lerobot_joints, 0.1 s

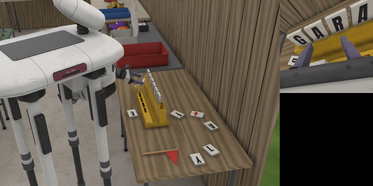R joints -105 62 89 101 71 44 64, 729 288 161, 81 -43 -40, -53 -83 -19, 66. Torso joints 678. Base. Camera -444 -1102 1120, 55 66 -51, 76 -65 -2
{"j1.pos": -104.7, "j2.pos": 61.9, "j3.pos": 89.0, "j4.pos": 100.7, "j5.pos": 70.9, "j6.pos": 44.0, "j7.pos": 64.0, "grip.pos": 60, "t1.pos": 678.4, "forward.pos": 0.0, "left.pos": 0.0, "turn_left.pos": 0.0}

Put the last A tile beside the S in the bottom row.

{"j1.pos": -101.9, "j2.pos": 72.6, "j3.pos": 91.7, "j4.pos": 110.9, "j5.pos": 81.7, "j6.pos": 38.0, "j7.pos": 48.6, "grip.pos": 65, "t1.pos": 678.4, "forward.pos": 0.0, "left.pos": 0.2, "turn_left.pos": 0.0}
